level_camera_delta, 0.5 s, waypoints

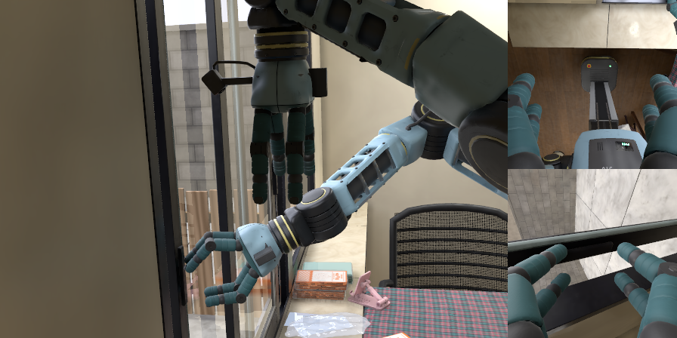R -100 360 857, -90 42 -12, 42 91 5, 50, tips 17 -33 132, 19 33 131, -19 33 131, -19 -33 131. L 31 146 633, 0 100 0, 20 0 98, 112, tips 19 66 131, 19 -66 131, -19 -66 131, -19 66 131. Camera 1574, -1 21 98, 100 5 0

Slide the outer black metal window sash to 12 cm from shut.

R505496499500498500501t501499500i500501500m500501500r500499500 L503499499500500500500
